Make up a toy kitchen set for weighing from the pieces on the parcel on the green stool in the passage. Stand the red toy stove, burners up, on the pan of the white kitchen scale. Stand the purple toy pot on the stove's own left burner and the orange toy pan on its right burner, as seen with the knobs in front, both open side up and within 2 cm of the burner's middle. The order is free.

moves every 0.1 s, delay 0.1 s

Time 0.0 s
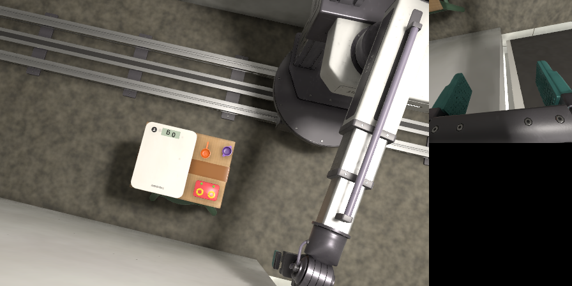C581 R550756209500600500597500477094e560707232

hold
B500505500
B500517500
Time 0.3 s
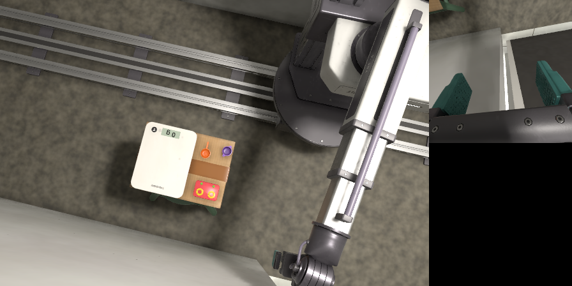C581 R550756209500600500597500477094e560707232

B500533500
B500547500
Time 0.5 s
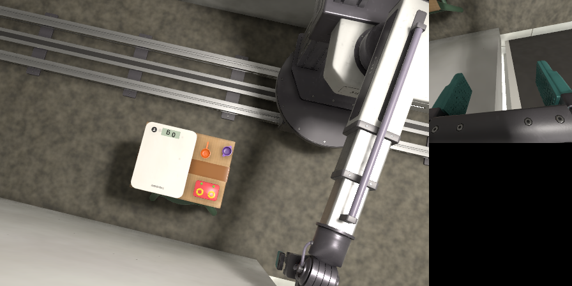C581 R554756208500600500597500477094e563707232

B500555500
B501557500
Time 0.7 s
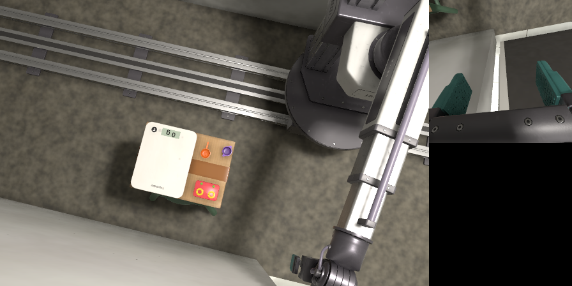C581 R565756206500600500597500477094e572707230

B501551500
B500539500
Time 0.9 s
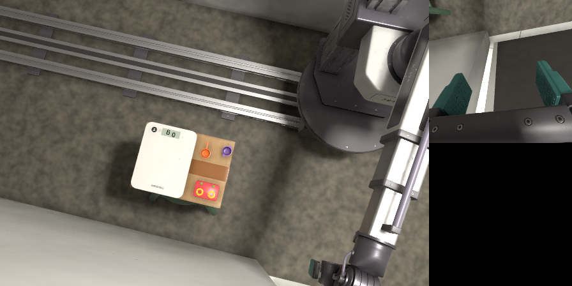C581 R576756203500600500597500477094e583707227

B500522500
hold
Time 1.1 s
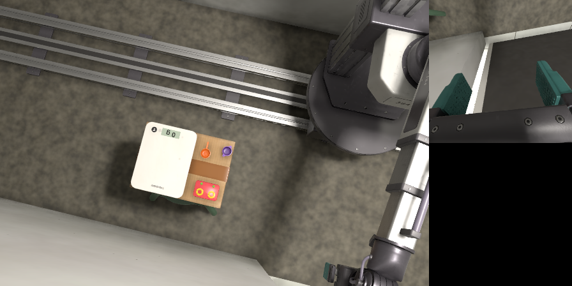C581 R584756201500600500597500477094e593707224

hold
hold
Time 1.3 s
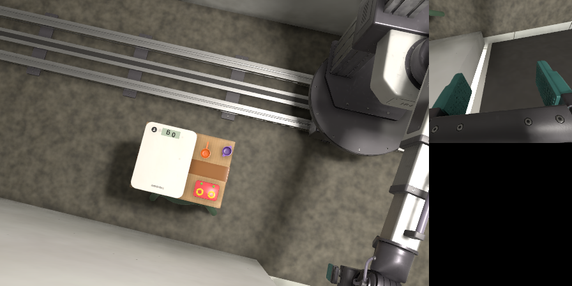C581 R584756201500600500597500477094e595707224

hold
hold
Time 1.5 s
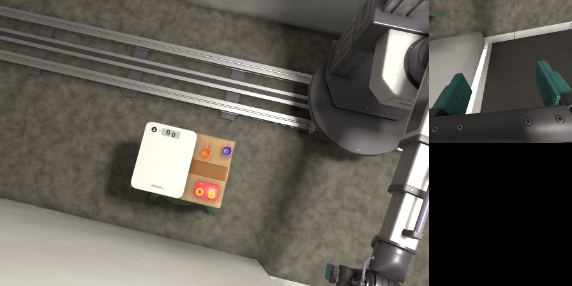C581 R584756201500600500597500477094e594707224

R493500502499505499500
R485500505498510497500
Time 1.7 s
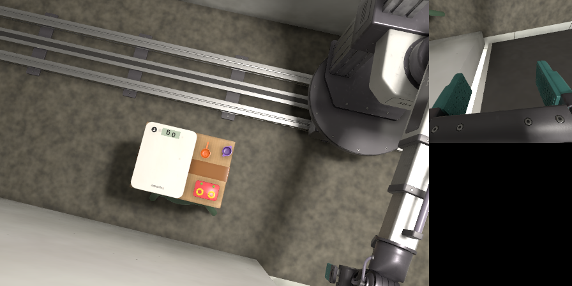C581 R584756201500600500597500476094e594707224

R476500508496517496500
R469499511495522495500
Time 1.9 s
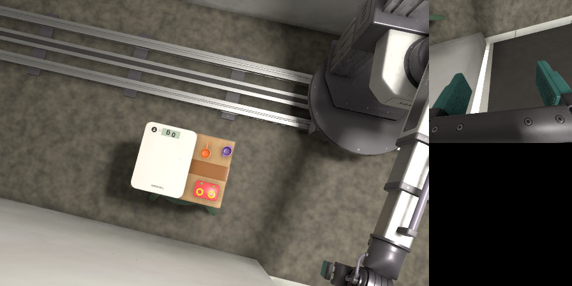C581 R580756202502600498595497468094e591707225

R464499513494526493500
R461498515493528492500
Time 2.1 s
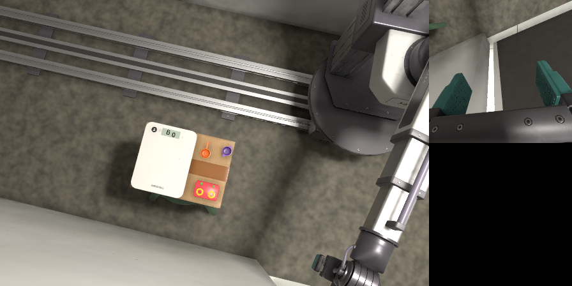C581 R574756205506600494588492453094e585707229

R461497516493530492500
R461497516493530491500
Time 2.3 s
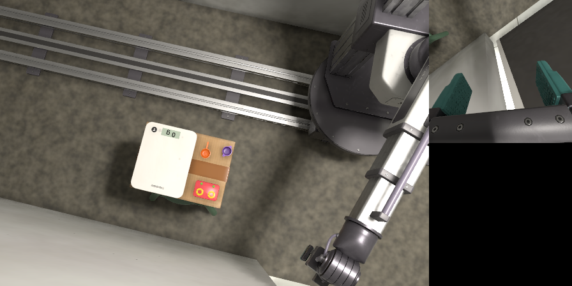C581 R566755208509599487576484437094e577707233

R462496516493530491500
R464495517493529491500
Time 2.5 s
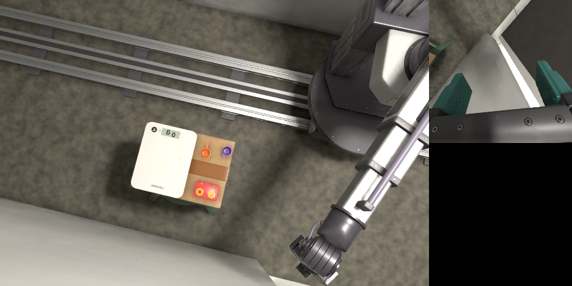C581 R558754211512597480560477424094e570707239

R465494517493529490500
R466494517493529490500
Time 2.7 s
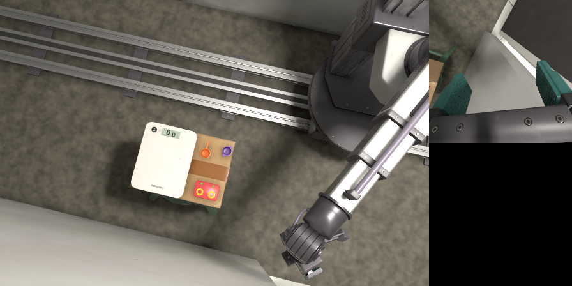C581 R551753215514595472542469415094e563707245

R467493518493529489500
R468492518493529489500
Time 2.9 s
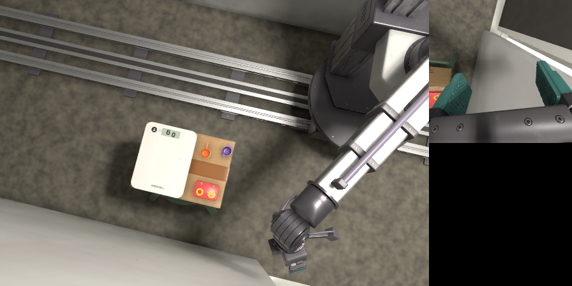C581 R544752218514592465521462410094e557707251

R468492519492529488500
R468491518492528488500
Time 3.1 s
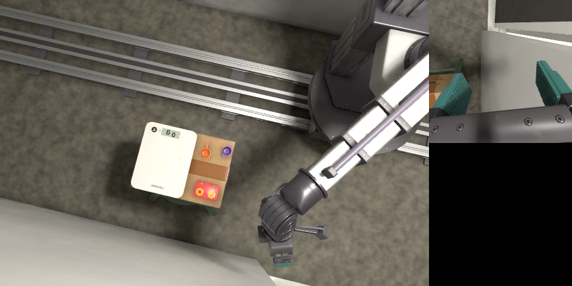C581 R538750222514589457499457410094e552707257

R469490519492528487500
R469489519492528487500
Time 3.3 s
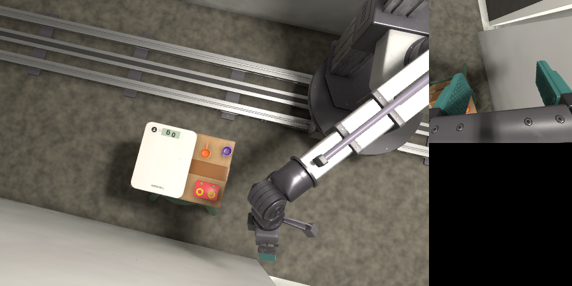C581 R532749226513585450478453415094e547707263

R470489520491527486500
R471488520491526486500
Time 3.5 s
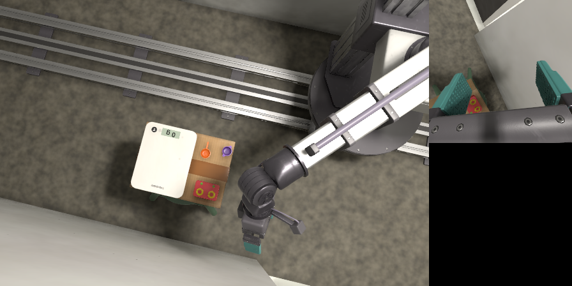C581 R526746230510581442457451424094e543707270

R472488521490526486500
R473487521490526485500
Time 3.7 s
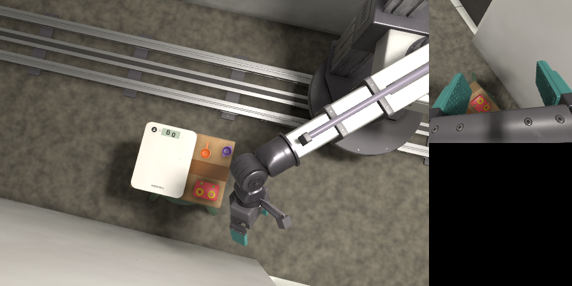C581 R520744234507576436440452436094e539707276

R473486522489526484500
R473486522489525484500
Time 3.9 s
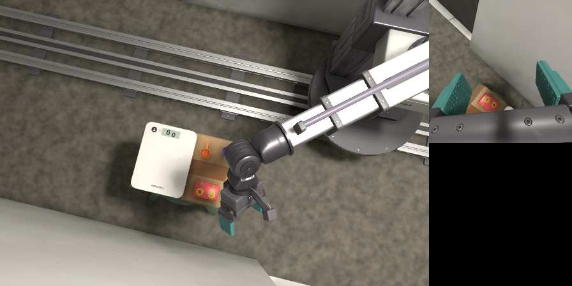C581 R515741238503571429424455452094e537707282

R474485523488524483500
R474485523488523483500
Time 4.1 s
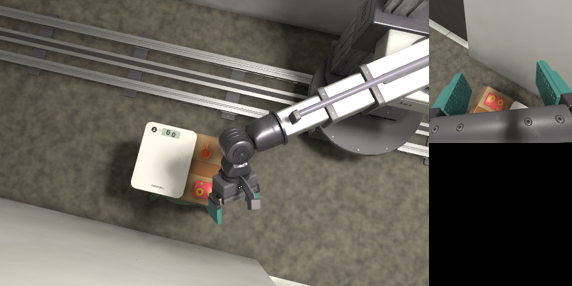C581 R509739243497565424413461470094e534707288

R475485524487523483500
R476484524487522483500
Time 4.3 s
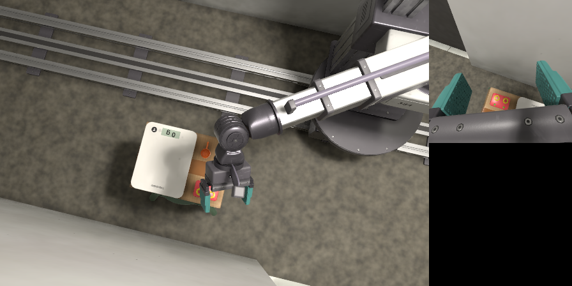C581 R504736248492559419405471488094e532707294

R478485523487520483500
R480486521488518485500
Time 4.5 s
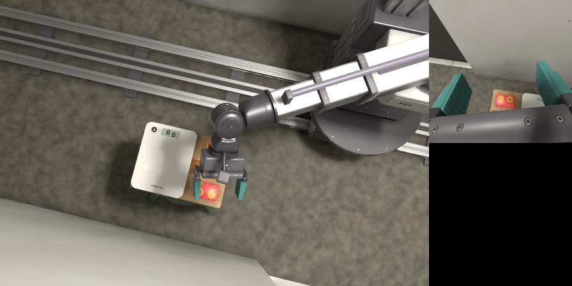C581 R499732253487552416402482505094e530707300

R484489516490514488500
R490491512492510491500
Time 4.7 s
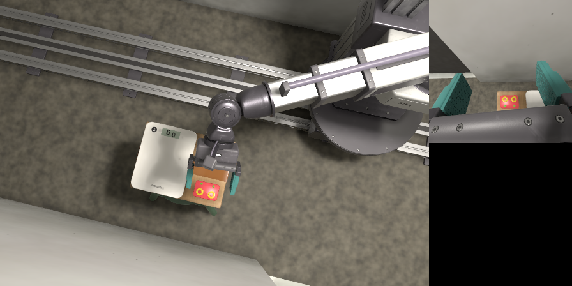C581 R496730257482547414402493517094e529707304

R494495506
R498498502498502499500
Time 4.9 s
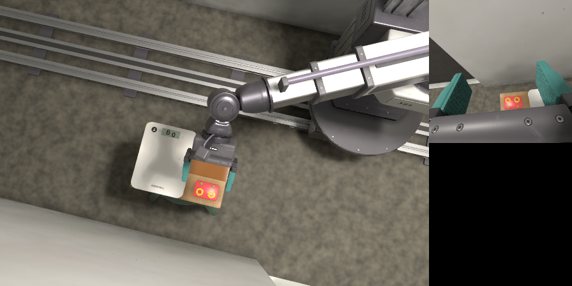C581 R494728259479544413403500523094e528707307

hold
hold
hold
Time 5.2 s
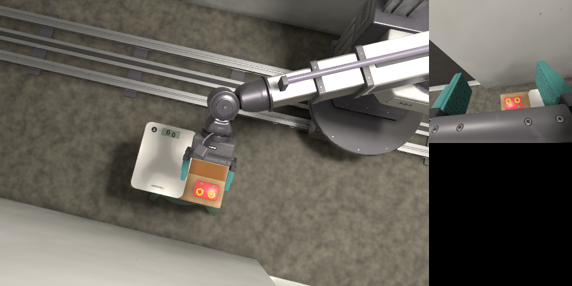C581 R494728259478543413403500524094e528707308

R500503500
R500507500e500506500
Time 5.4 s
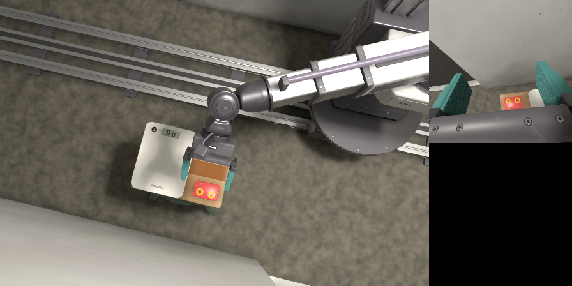C581 R494728259478543413403500524094e528707308

R500512500e500511500
R500516500e500515500
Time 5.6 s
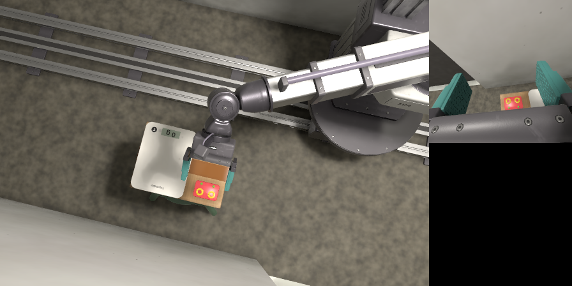C581 R494730259478543412403500524094e528708308

R500521500e500520500
R500525500e500523500
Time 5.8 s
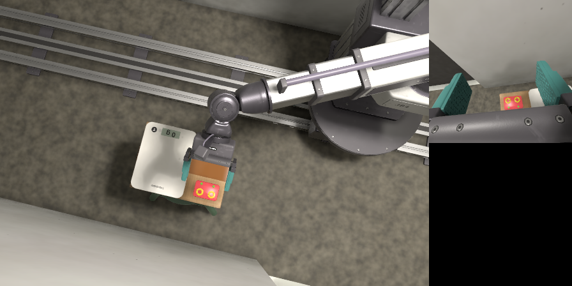C581 R494733259478543412403500524094e528711308

R500529500e500524499
R500532500e500524498
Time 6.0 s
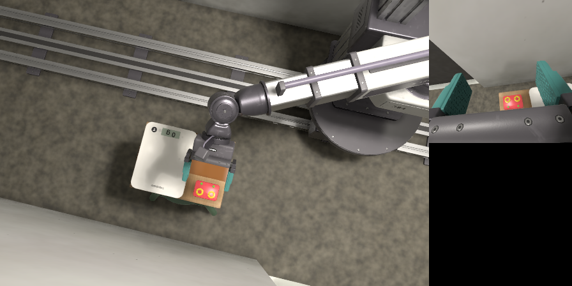C581 R494737259478543413403500524094e528716308

R500530500e500524499
R500528500e500524500
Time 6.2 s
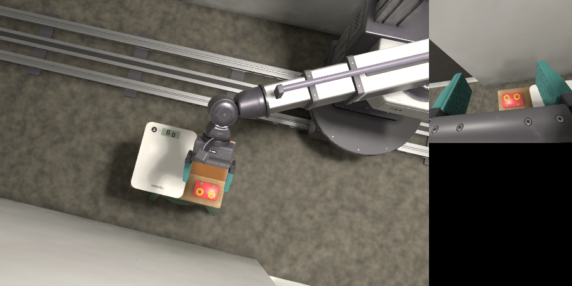C581 R494744259479545413403500524094e528721307

R500527500e500524500
R500529500e500524500
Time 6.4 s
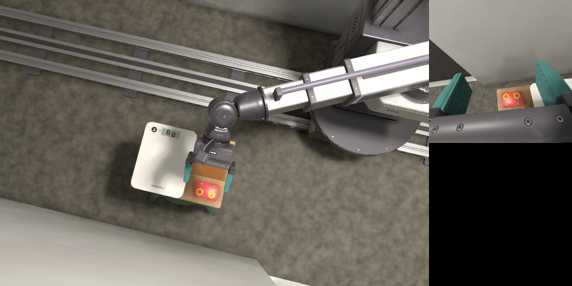C581 R494749259479545413403500524094e528726307

R500529500e500524500
R500528500e500524500
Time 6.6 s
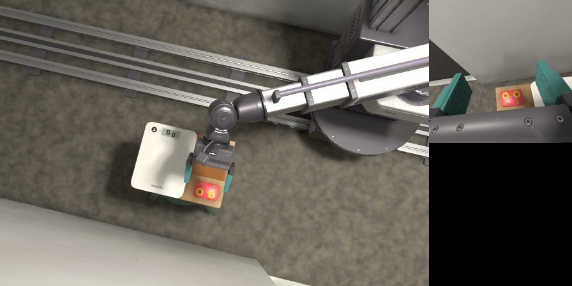C581 R494754259479545413403500524094e528731307

R500528500e500524500
R500528500e500524500
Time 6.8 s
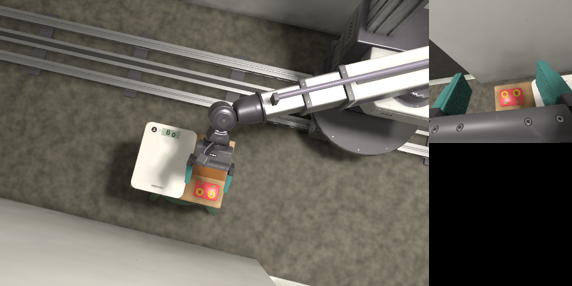C581 R494759259479545413403500524094e528736307

R500528500e500524500
R500528500e500524500
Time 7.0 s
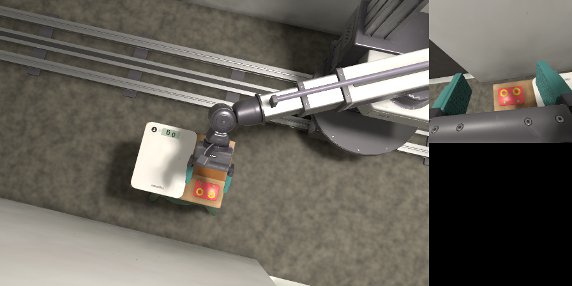C581 R494764259479545413403500524094e528741307

R500527500e500524500
R500527500e500524500
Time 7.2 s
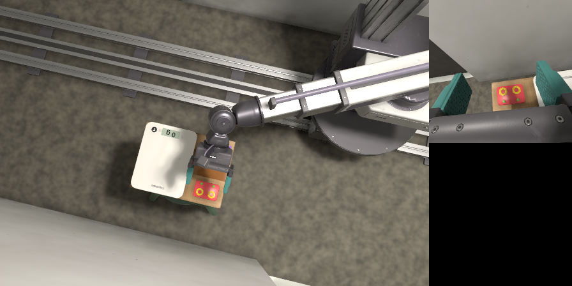C581 R494769259479545413403500524094e528746307

R500528500e500524500
R500529500e500524500
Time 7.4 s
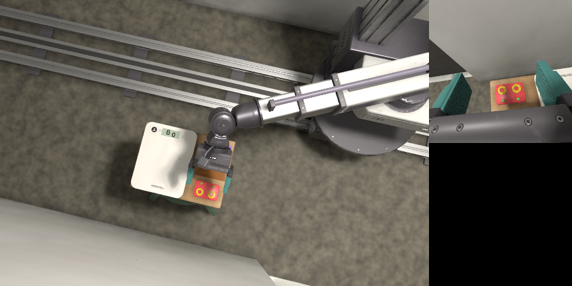C581 R494774259479545413403500524094e528751307

R500529500e500524500
R500527500e500524500
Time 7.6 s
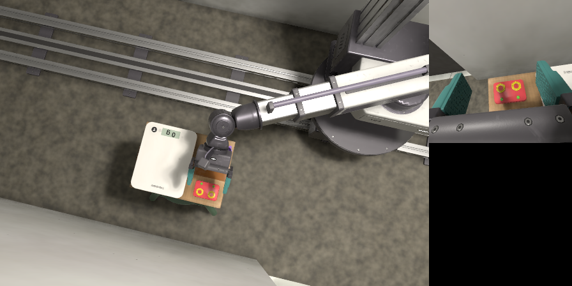C581 R494779259479545413403500524094e528756307

R500527500e500524500
R500528500e500524500
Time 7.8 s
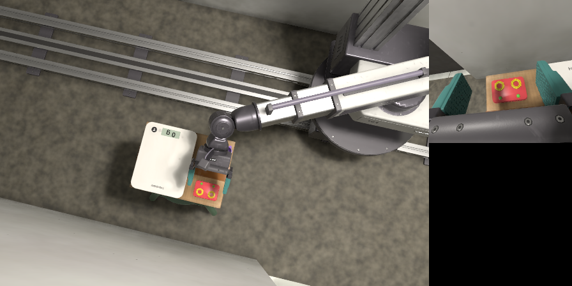C581 R494784259479545413403500524094e528761307

R500527500e500524500
R500525500e500524501
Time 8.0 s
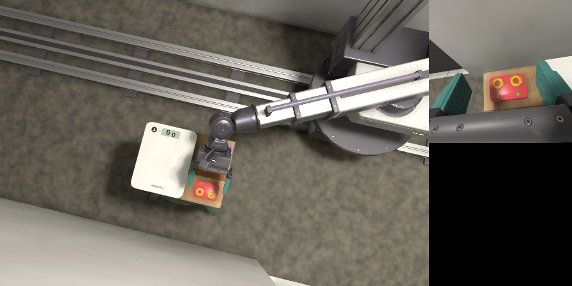C581 R494789259479545413403500524094e528766307

R500521500e501524501
R500516500e501518501
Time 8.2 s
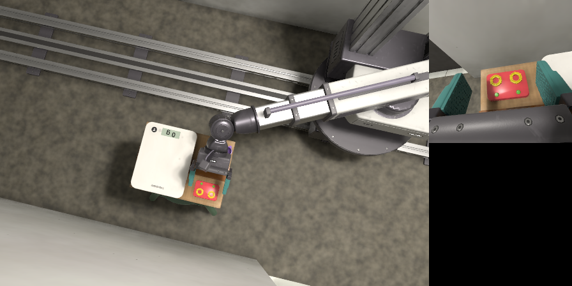C581 R494794259478544413403500524094e528771307

R500510500e500511501
R500504501
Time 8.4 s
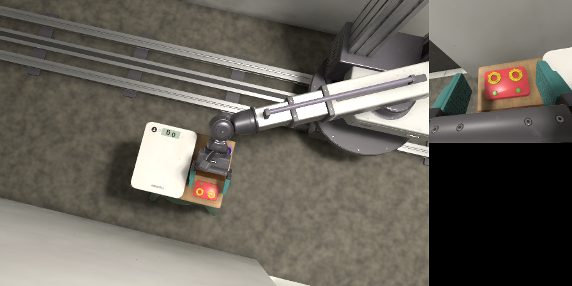C581 R494796259478543412403500524094e528775308

hold
R500500500
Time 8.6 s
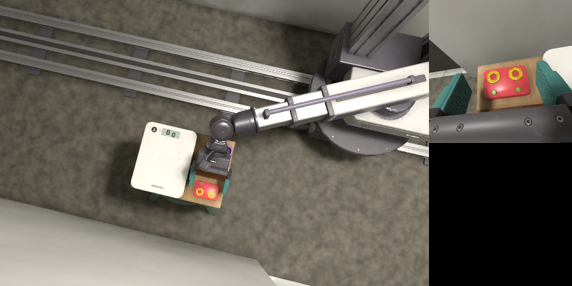C581 R494797259478543412403500524094e528776308

hold
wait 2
R497506492504500499500
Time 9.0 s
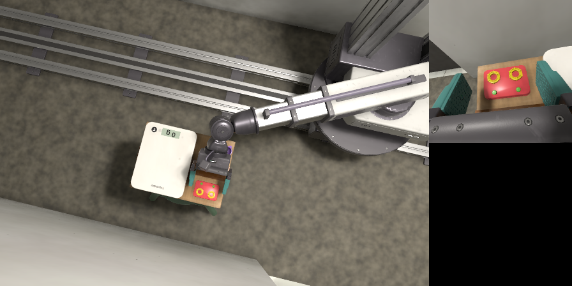C581 R494797259478543413403500524094e528776308

R494511486507500498500
R494513486508500498500
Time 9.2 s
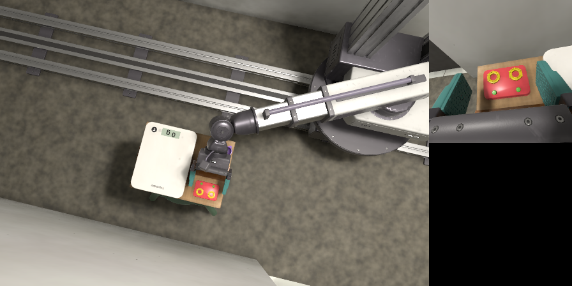C581 R493798259478545413403500524094e528776307

R497511494507500499500
R500509498506500499500
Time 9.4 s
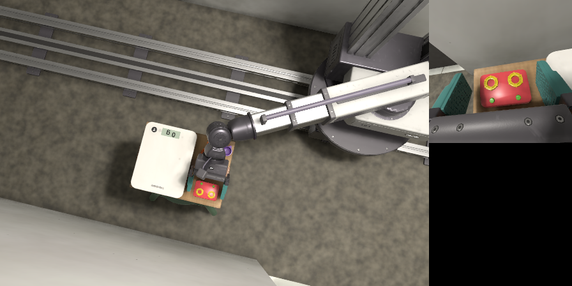C581 R492800255479550416403500524094e526776303

R500507499505500499500
hold
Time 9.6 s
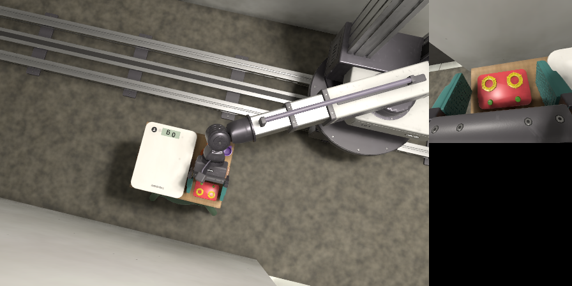C581 R492802255480554418403500524094e526776302

hold
hold
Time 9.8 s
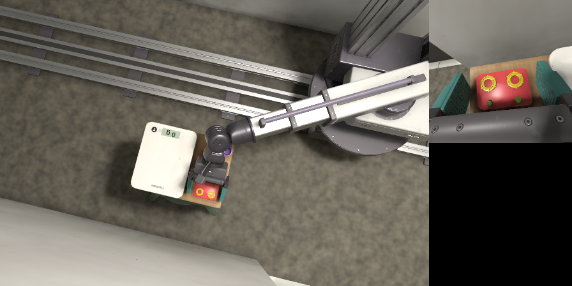C581 R492803255480556419403500524094e525776301

R500500500500500500478
hold
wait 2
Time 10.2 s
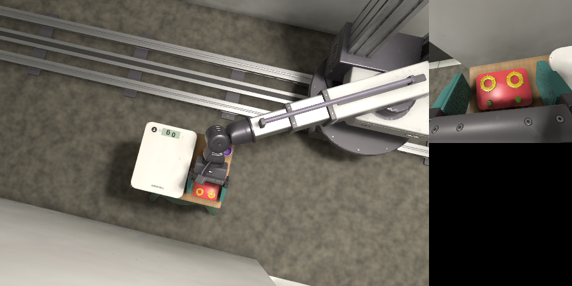C581 R492803255480556419403500524093e525776301

hold
hold
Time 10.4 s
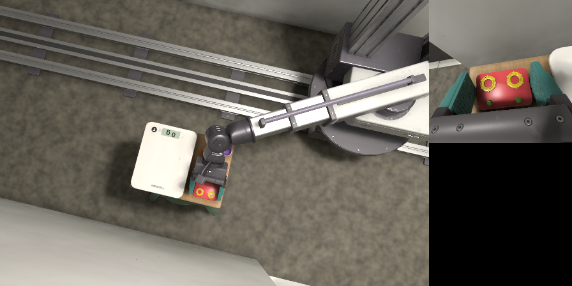C581 R492803255480556419403500524078e525776301

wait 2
R500498500
R500493500e500493500
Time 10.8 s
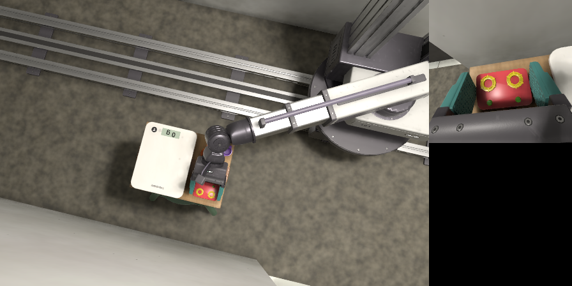C581 R492803255480556419403500524077e525776301

R500487500e500487500
R500486500e500486500
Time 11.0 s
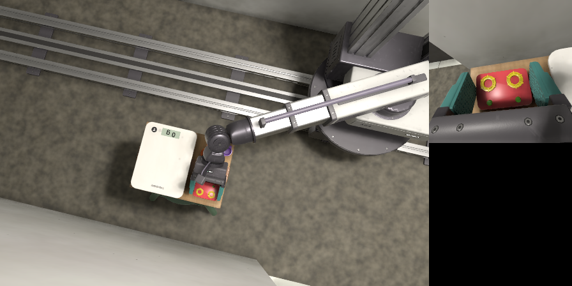C581 R492802255480556419403500524077e525775301

hold
hold
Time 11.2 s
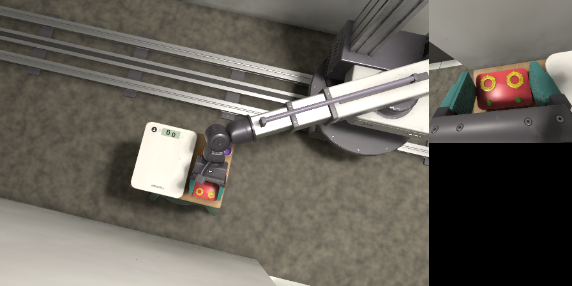C581 R492799255480556419403500524077e525772301

hold
hold
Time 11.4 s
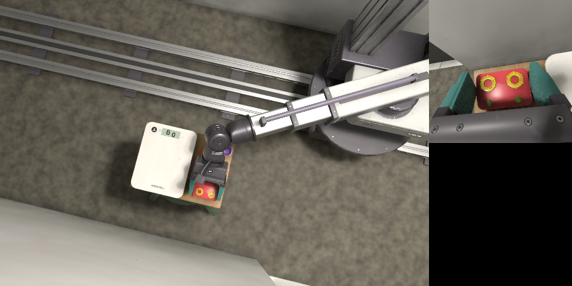C581 R492799255480556419403500524077e525772301

hold
R495495504497502501500
R488491509494504501500
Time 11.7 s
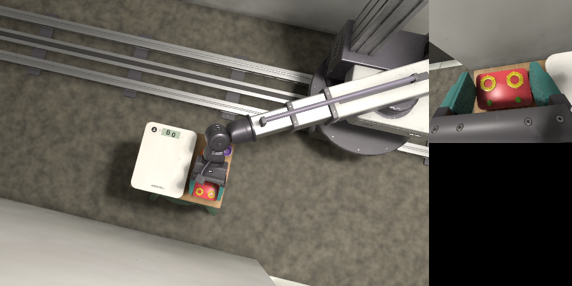C581 R491799255480555419403500524077e525772301

R474490516494509502500
R462493521495513502500
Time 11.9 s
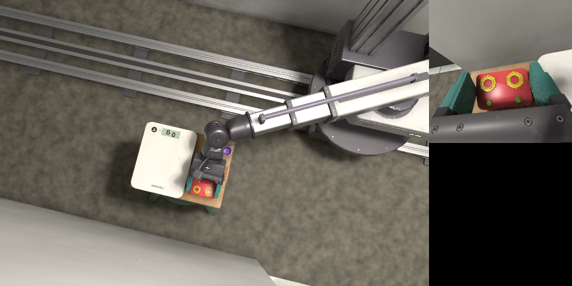C581 R488797257476551417404500528077e525772303

R456496525497515501500
R454498526499516500500
